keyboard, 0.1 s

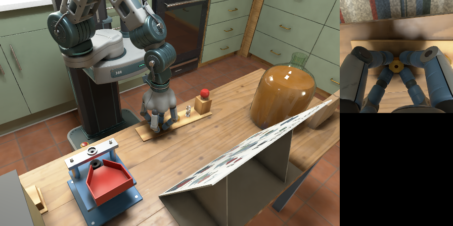R -9 587 602, 0 100 0, 97 0 -24, 22, tips 0 -20 158, 21 0 158, 0 21 158, -21 0 158. Base. Camera 1354, 3 66 75, 100 -5 0

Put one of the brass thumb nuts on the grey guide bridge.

> x16 thumb 0 4 -2 index -6 0 -3 middle 0 -6 -3 ring 7 0 -3
